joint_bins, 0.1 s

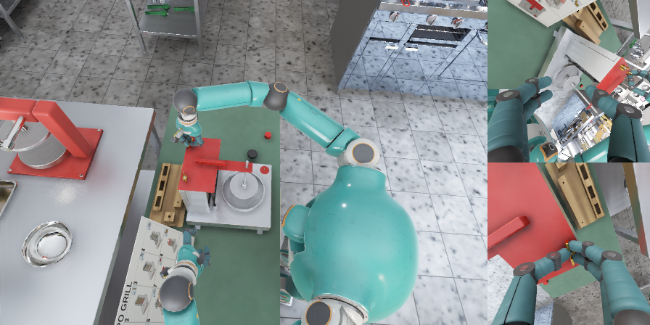R joints 100 46 -65 66 90 -99 52, 595 -169 323, 5 -1 -100, 98 -17 5, 0, tips 0 -6 140, 12 8 144, -12 12 146. L joints 53 64 -14 120 -80 83 12, 421 150 335, 14 -63 -77, 63 -54 55, 51, tips 0 34 146, 12 -33 147, -12 -33 147. Torso joints 467. Base. Camera 273 290 1174, 12 -47 -88, -94 -34 5

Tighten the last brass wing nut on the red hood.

128 128 128 128 128 128 128 61 128 125 129 128 130 129 128 129 128 128 128 128 128 128 128 128 101 128 128 128 128 128 128 128 128 128 128 128 128 128
